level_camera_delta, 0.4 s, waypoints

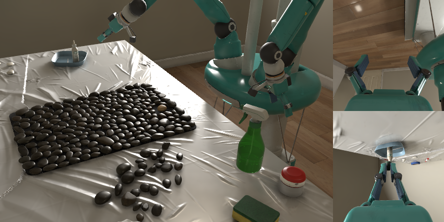R -282 519 1579, -73 65 22, -29 0 -96, 10. L 428 631 1142, 33 94 8, -23 0 97, 96. Camera 1404, 1 49 87, 100 -2 0

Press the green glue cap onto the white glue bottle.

R415493517500500501490
